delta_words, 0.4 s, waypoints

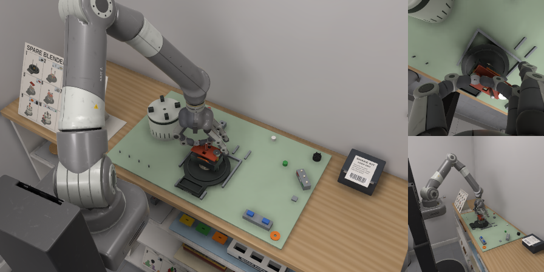R -47 1076 971, 0 100 0, 100 0 -3, 16, tips 0 -22 157, 30 99 175, 0 17 160, -30 99 175. Base. Camera 1197, -2 73 68, 100 2 0

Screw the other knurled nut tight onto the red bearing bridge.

R down 1 away 1 ccw 13 open 1t500498500i500500500m500501500r500500500 B500500500
